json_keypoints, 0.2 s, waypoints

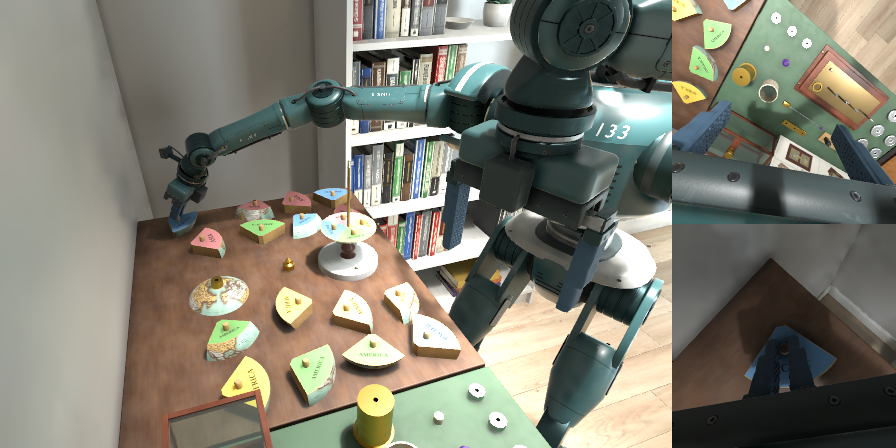R 528 -716 48, 26 -42 -87, -83 -55 1, 11. L 508 124 363, 0 0 -100, 0 100 0, 110. Base. Camera 843 272 616, -55 -64 -53, -76 65 -1
{"right": {"points": [496.1, -665.8, 152.7, 540.6, -707.5, 48.2, 515.2, -724.4, 48.6]}, "left": {"points": [508.2, 123.9, 483.1, 508.2, 188.9, 363.1, 508.2, 58.9, 363.1]}, "base": [0.0, 0.0, 0.000]}

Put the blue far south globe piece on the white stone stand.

{"right": {"points": [493.7, -663.2, 171.2, 534.8, -707.0, 66.8, 518.3, -718.4, 67.0]}, "base": [0.0, 0.2, 0.000]}
